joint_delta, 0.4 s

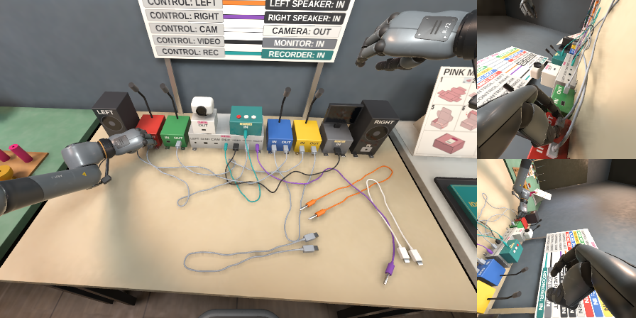R joints 30 126 -36 124 11 17 54, 547 -269 397, 73 -2 -68, 28 92 26, 11, tips 16 27 123, 25 65 125, 6 44 74, -13 41 67. L joints 47 65 -88 67 36 42 6, 675 320 35, 69 -23 -69, -20 85 -49, 0, tips 8 -36 122, 24 -55 124, 6 -45 63, -14 -43 56. Torso joints 630. Base. Head 0 50. Camera 119 0 601, 65 0 -76, 0 -100 0

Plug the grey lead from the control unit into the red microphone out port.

R477493521490492501508499t500500500i500500500m500500500r500500499 L505492500489499501503500t513467485i498528483m500500500r500501501 B500500499
